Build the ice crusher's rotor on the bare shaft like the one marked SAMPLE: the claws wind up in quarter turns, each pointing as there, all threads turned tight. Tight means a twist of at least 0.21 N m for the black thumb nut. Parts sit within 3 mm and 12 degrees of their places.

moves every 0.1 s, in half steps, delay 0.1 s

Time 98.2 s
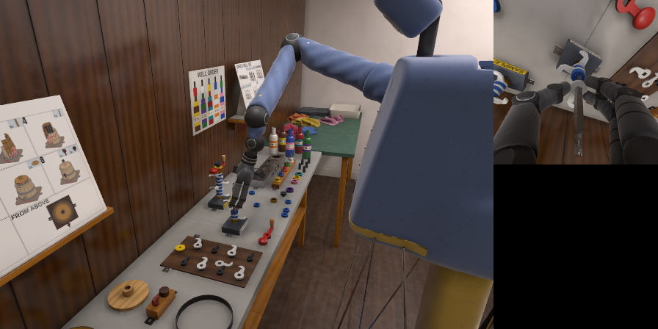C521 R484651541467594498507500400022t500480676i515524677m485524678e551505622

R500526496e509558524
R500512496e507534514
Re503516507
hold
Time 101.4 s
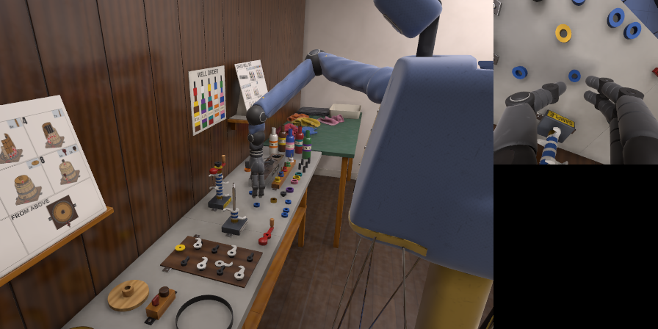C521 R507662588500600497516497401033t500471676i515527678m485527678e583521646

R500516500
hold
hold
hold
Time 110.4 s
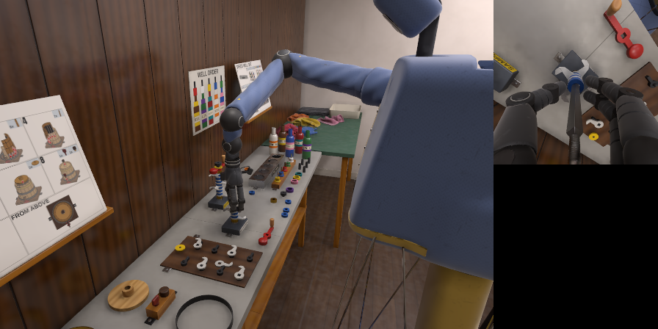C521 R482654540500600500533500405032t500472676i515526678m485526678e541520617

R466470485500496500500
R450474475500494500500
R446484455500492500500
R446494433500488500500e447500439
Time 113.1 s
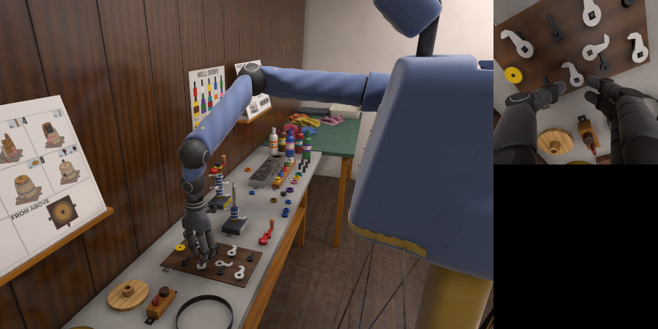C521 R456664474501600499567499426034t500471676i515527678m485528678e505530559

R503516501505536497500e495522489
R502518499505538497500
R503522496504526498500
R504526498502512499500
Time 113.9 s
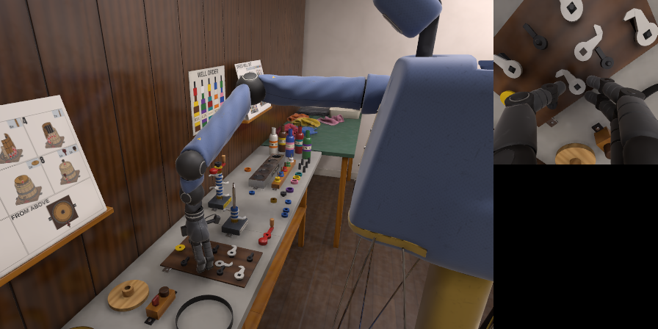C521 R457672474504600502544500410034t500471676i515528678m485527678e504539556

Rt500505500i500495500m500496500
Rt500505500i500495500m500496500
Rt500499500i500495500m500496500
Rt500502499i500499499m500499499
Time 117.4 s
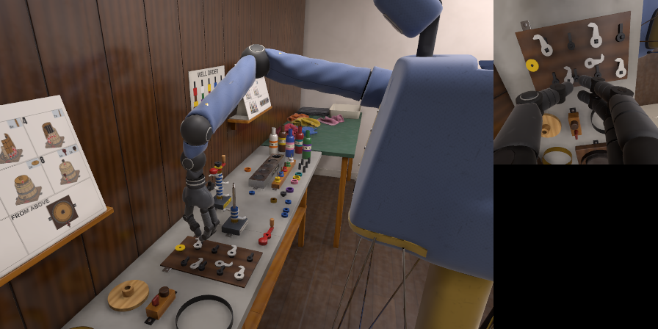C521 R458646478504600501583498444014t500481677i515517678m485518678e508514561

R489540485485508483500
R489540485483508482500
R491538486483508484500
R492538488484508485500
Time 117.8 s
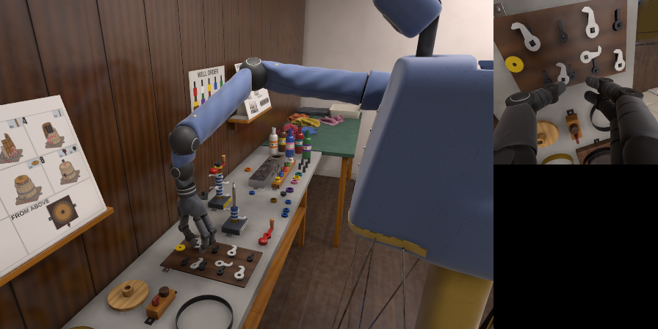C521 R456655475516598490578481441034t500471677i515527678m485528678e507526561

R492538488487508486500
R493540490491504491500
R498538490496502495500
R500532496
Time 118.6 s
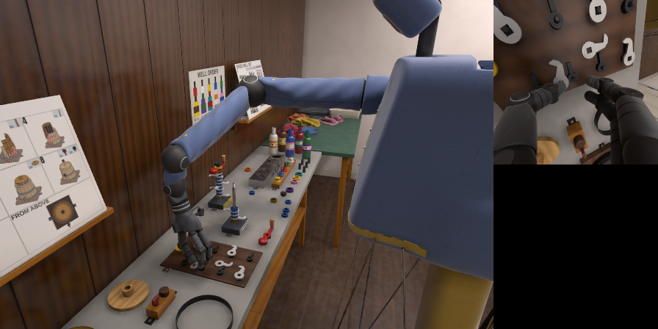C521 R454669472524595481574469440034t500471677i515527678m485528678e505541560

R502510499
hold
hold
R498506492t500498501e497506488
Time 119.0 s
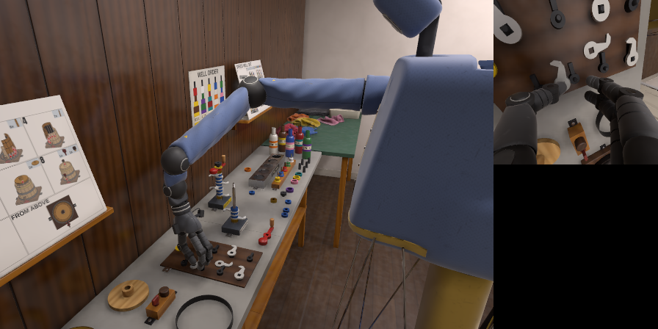C521 R454670473524595481574470440032t500472676i515527678m485528678e505542560

R495510485e492508479
R492510479e493512475
R493508475t500496502e493514475
R493508472e492516473
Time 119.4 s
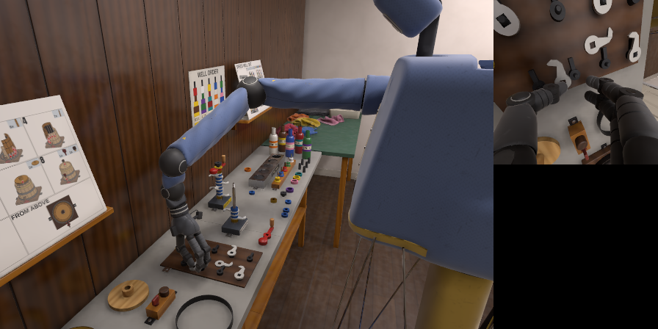C521 R452671470524595481574470439032t500473676i515527678m485528678e504542557

R493504472t500495502e492514473
R493506472t500494502e493510470
R496510473t500494501
R494508474t500496501
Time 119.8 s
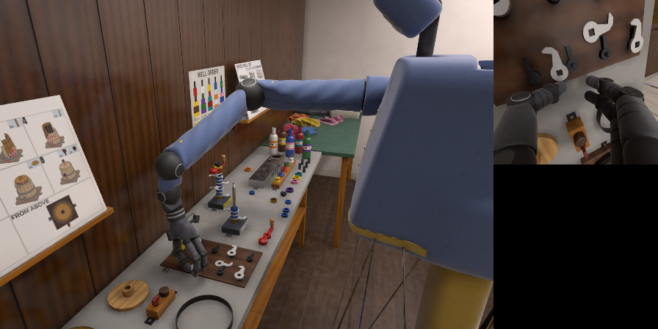C521 R451672465524595481574470439034t500471677i515527678m485528678e503543552

R493504475t500498501
R493502475t500501500
R491498476
R493498475t500501499
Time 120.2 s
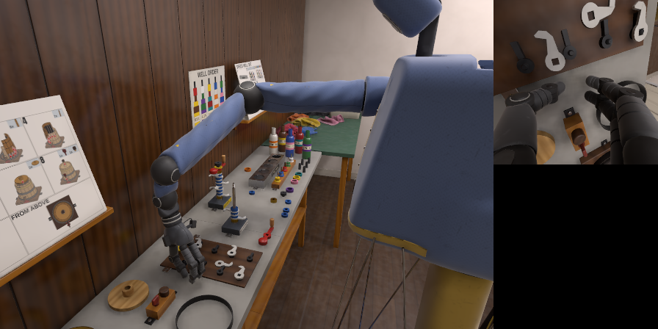C521 R449673460524595481574469440035t500470677i515527678m485528678e502545547

R493500477
R494500478
R495500480
hold
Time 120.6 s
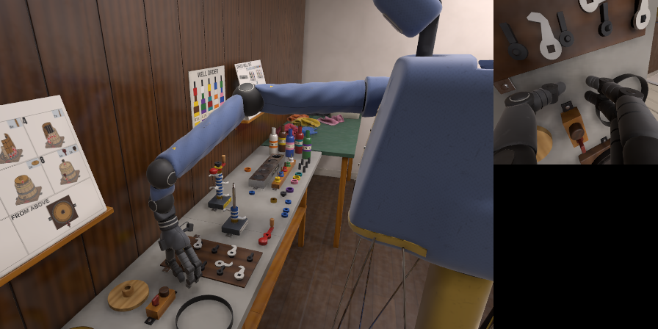C521 R447673455524595481574469440034t500471676i515527678m485528678e501546541

R500498496
hold
Rt500500501
R502496499
R502486499
R504474498501500502500
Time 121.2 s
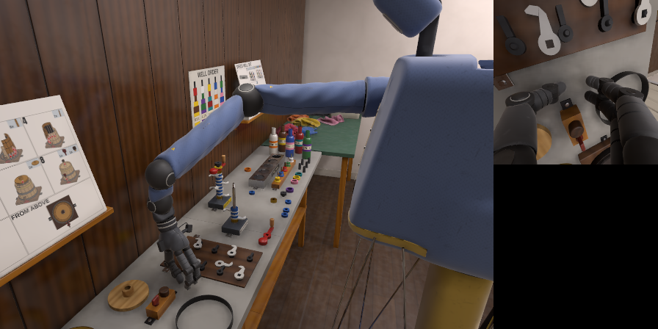C521 R446673454524595481574469440034t500471677i515527678m485528678e500546540

R504462498507500510500
R501458502513500518500
R494466507520500524500
R486480513522500527500
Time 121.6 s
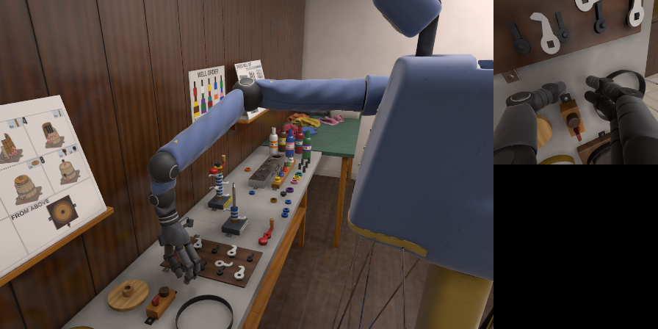C521 R446667454518597485575477438034t500471677i515527678m485528678e501540541

R482494513520500524500
R481500516515500517500e499476478
R489502510509500509500e499488483
hold
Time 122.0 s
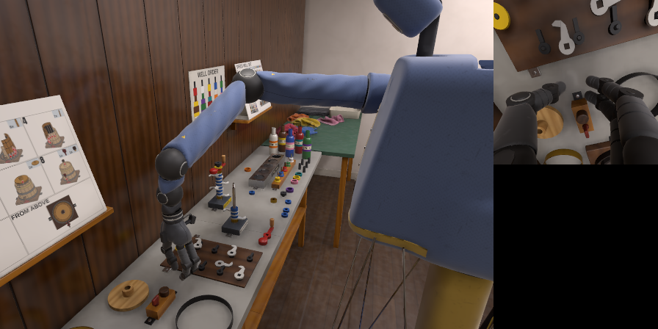C521 R442665458502600499577498436034t500471677i515527678m485528678e501533538

hold
hold
hold
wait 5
R518496514495500494500
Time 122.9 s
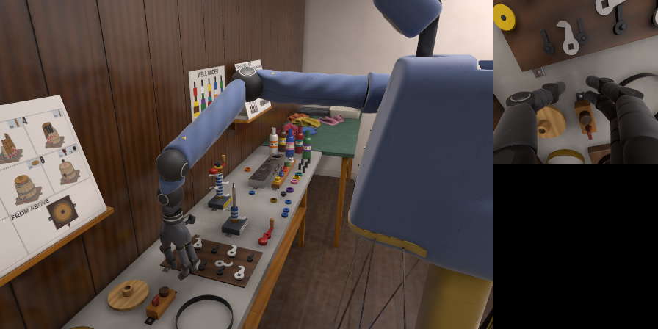C521 R442665458500600500577500436034t500471677i515527678m485528678e500532537

R534494530486500484500
R544492546477500475500
R547492548475500470500
R545502543478500473500
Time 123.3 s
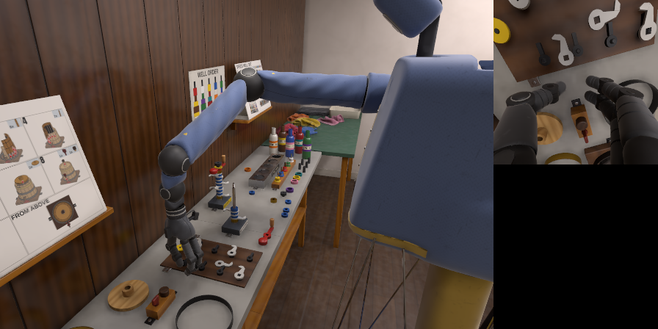C521 R447665463510599492577487437034t500471677i515527678m485528678e502534548

R537512531484500481500
R523520516
R512526506
R504524498
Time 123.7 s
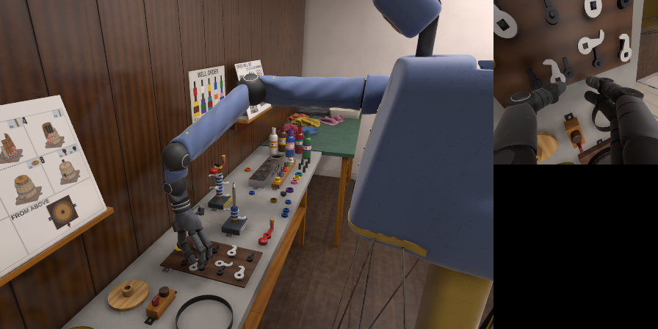C521 R455667470523595480574470440034t500471677i515527678m485528678e505540560

R502518499
R502512499
R502510499t500499500
R504510498499500498500
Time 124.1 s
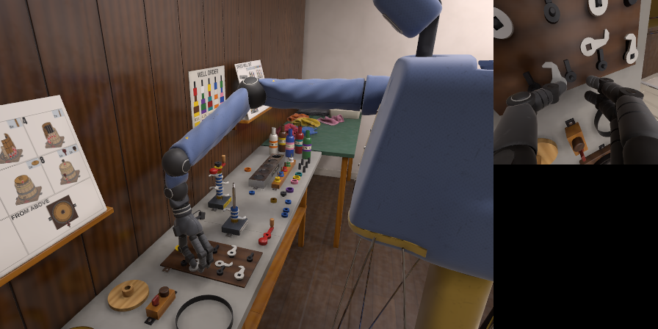C521 R455671470523595481574470440032t500473676i515527678m485528678e505543559

hold
Rt500496501
Rt500495502
hold
R505506497t500494502
R504504498
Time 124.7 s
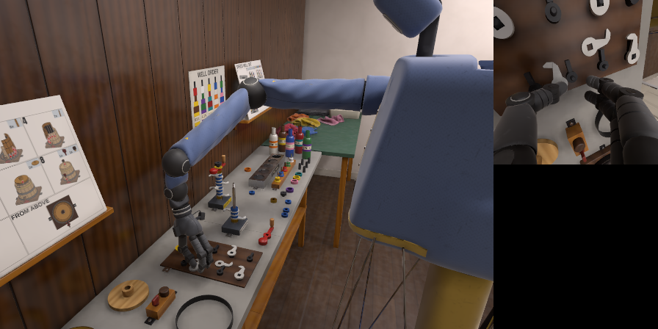C521 R454671470523595481574470440031t500473676i515527678m485528678e505543559

R503504496t500493502
R499504494
R496502486t500492503
R493504481
R493504477
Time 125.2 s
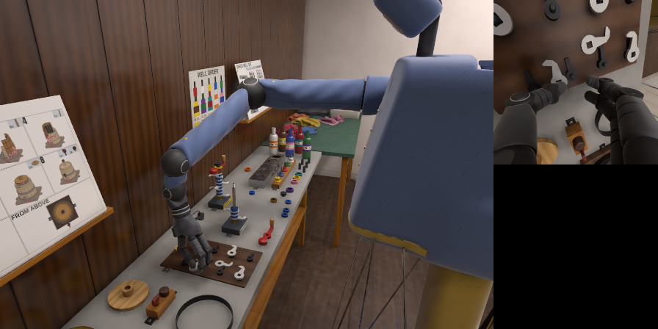C521 R454671469523595480574470439033t500472676i515527678m485528678e504543558

R493506475t500493502e491504471
R493508475t500493502
R493510477
R495510476
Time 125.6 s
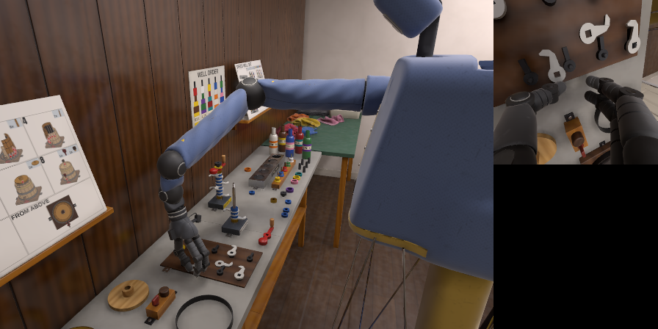C521 R452671465523595481574470439034t500471677i515527678m485528678e503543553

R496506478t500499500
R495506476t500499500
R493500477t500504499
R494498478t500504499
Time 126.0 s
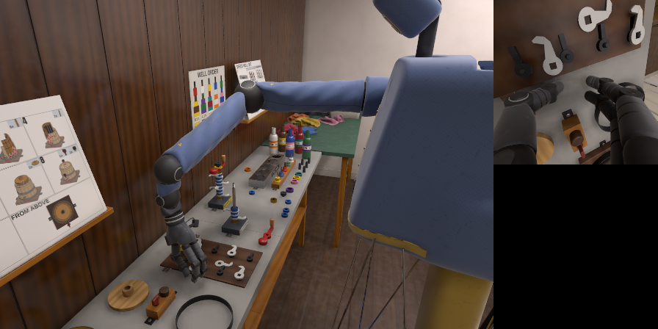C521 R450673461524595480573469440038t500467677i515527678m485528678e502545549

R495498480
R495500480
R494500478
R494500478
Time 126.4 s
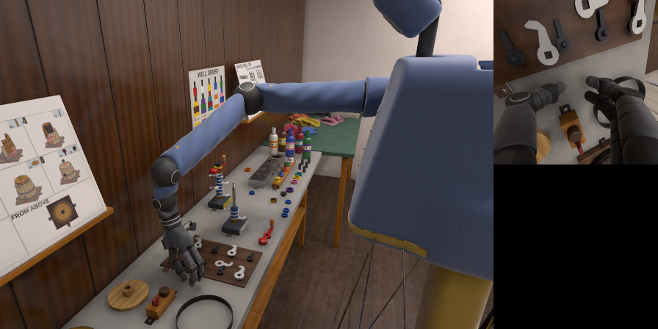C521 R449673456524595480573469440034t500471677i515527678m485528678e501546545

R494498483
R498498490
hold
hold
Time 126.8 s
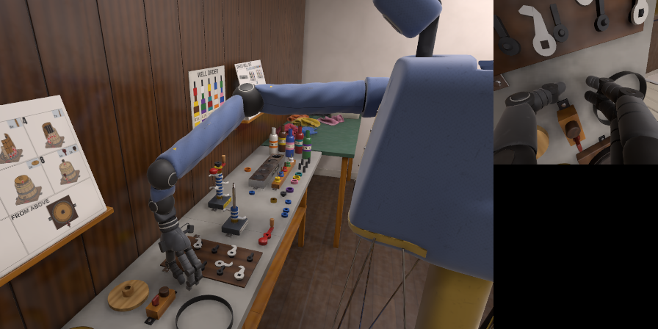C521 R448673453524595480573469440034t500471677i515527678m485528678e501546541

R502486499
R502472499501500502500
R502460499509500509500
R503458501516500519500
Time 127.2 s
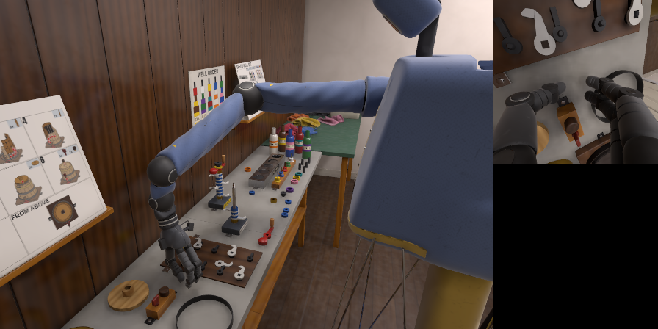C521 R448670453523595481574470439034t500471677i515527678m485528678e501545541

R495468504520500524500
R486482513521500526500
R483496515519500522500
R481500516516500519500
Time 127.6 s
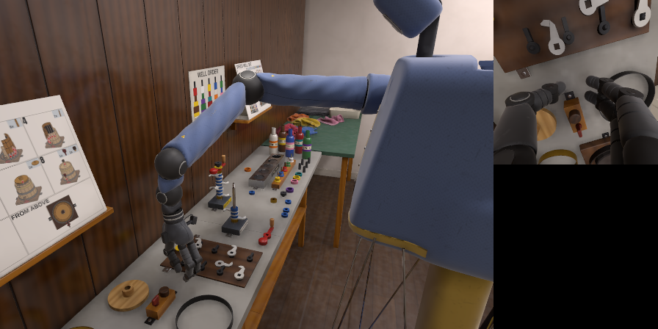C521 R445665455506600495577492437034t500471677i515527678m485528678e501535540

R489502510
hold
R501498502501500502500
hold
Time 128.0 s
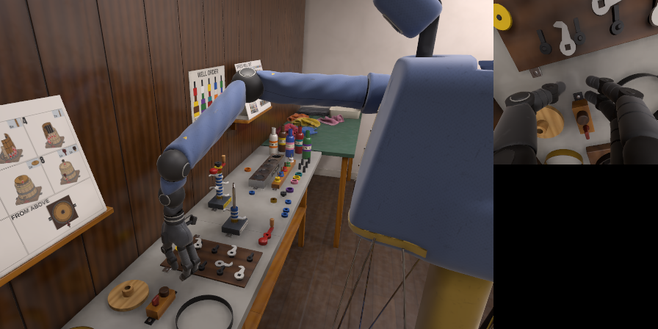C521 R443665457500600500577500436034t500471677i515527678m485528678e501533538

hold
hold
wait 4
R510496517495500494500e503498521
R520494537490500487500e508502549
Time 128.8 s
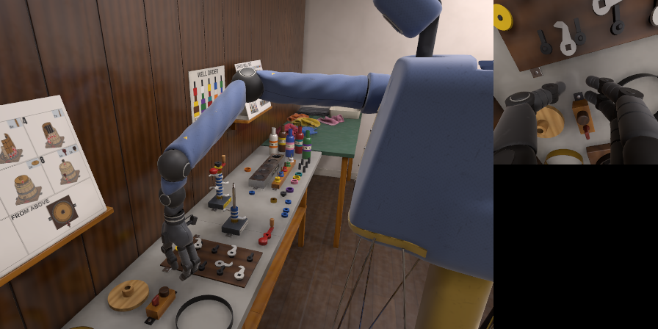C521 R443665457500600500577500436034t500471677i515527678m485528678e501533538

R525492557484500481500
R529492561480500476500
R527492562479500474500
R528498560482500475500
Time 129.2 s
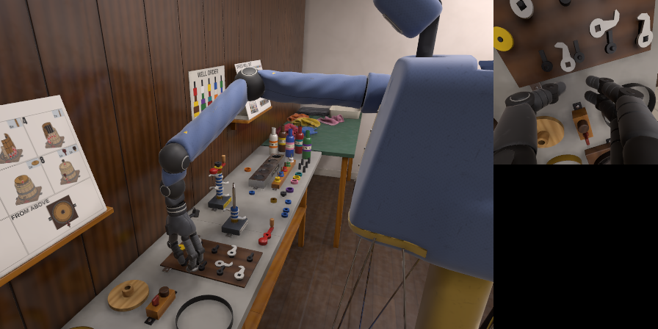C521 R447664467512599490576485437034t500471677i515527678m485528678e503534551

R526510545488500484500
R519518531494500492500
R511522515
R504522505
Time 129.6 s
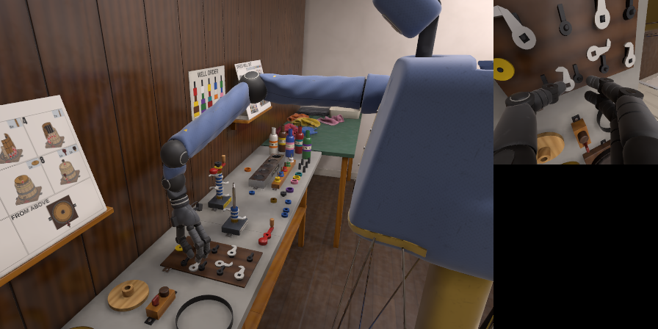C521 R452666477523595480574470440034t500471677i515527678m485528678e506538563

R502518499
R501514497
R501510497
R501508497
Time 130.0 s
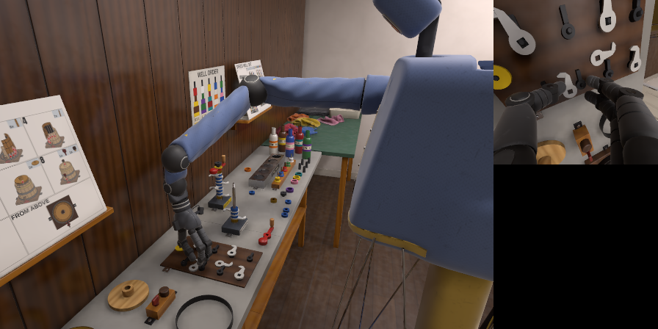C521 R453670478524595480574469440034t500471677i515527678m485528678e506541563

R499504498
hold
hold
hold
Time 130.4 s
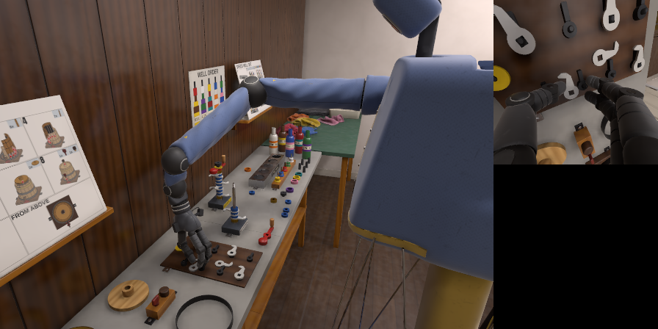C521 R453672478524595481574469440034t500471677i515527678m485528678e506542562

R500500491
R499500483
R498500477
R495500476
R494500474
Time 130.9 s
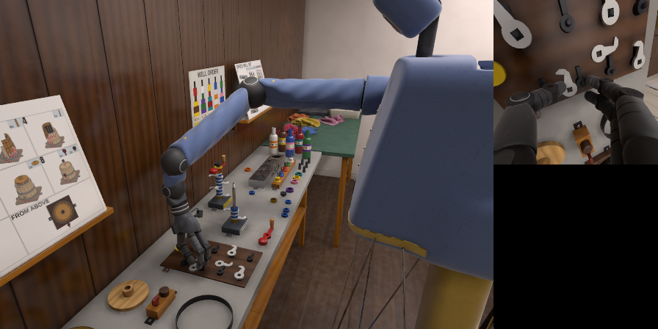C521 R452672475524595481574469440033t500472676i515527678m485528678e505543560

R494500474t500499501
R493498475
R493498477t500498501
R493500477
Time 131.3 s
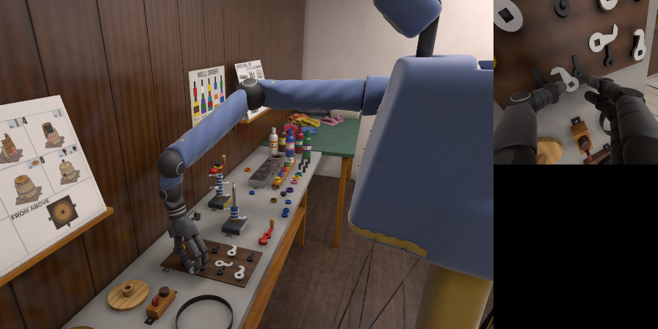C521 R450672470524595481574469440033t500472677i515527678m485528678e504544556

R493500475t500498500
R493504475e493506470
R493508477e493504470
R492508477t500497501e493512472
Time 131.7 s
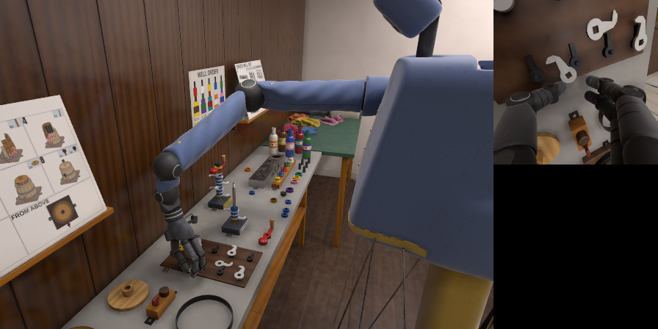C521 R449672465524595481574469440033t500472676i515527678m485528678e502544550

R493506477t500499501e494512474
R492500479
R496500482
R498500487t500499500
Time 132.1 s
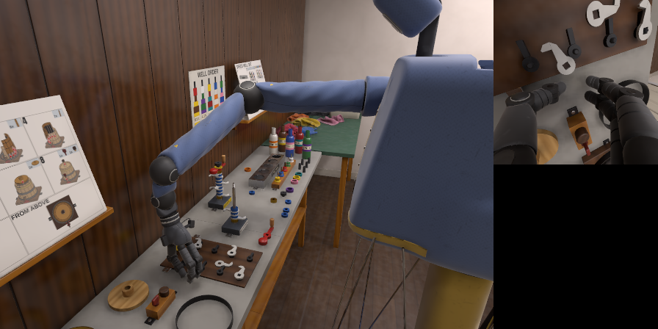C521 R447673461524595481574469440033t500472677i515527678m485528678e501545545

hold
hold
Rt500498500
R502496499
R503480501
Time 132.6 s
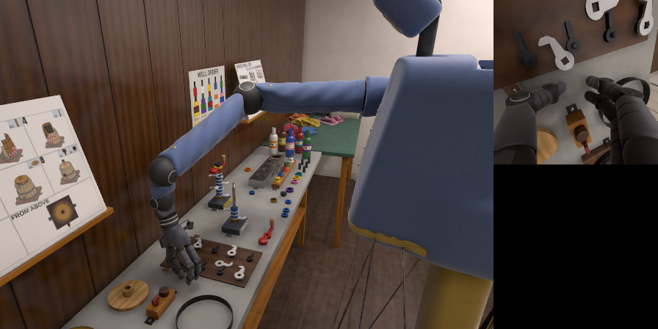C521 R446673459524595481574470440033t500472676i515527678m485528678e501545544

R503464505
R508460521
R515468533t500500501
R520478542
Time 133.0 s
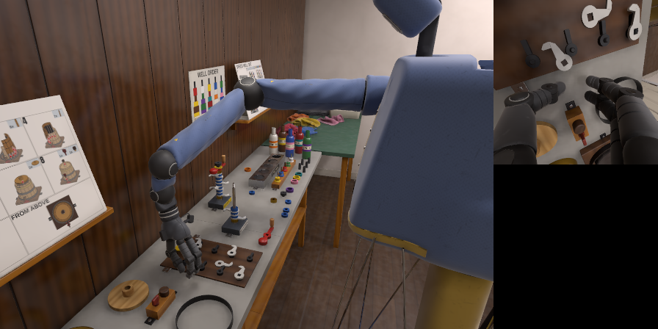C521 R447667462523595481574470440035t500470676i515527678m485528678e502542547

R520484546t500501500
R520490548
R520494548
R520498548
